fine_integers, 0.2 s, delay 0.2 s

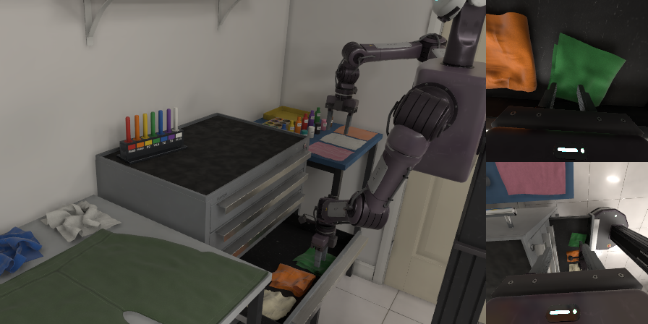R 445 -293 1031, 0 10 -99, -100 -3 0, 60. L 349 -55 609, 0 0 -100, 0 -100 0, 40. Base. Camera -98 1261 1545, 48 -79 -39, -84 -54 7
44504,-29261,103076,-22028,21325,1104,6049,34934,-5476,60858,31412,-19,5,4027,0,0,0

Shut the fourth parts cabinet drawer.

44494,-29268,103109,-22028,21326,1099,6049,34663,-4967,65333,31420,25,3,4027,-2,-4,2
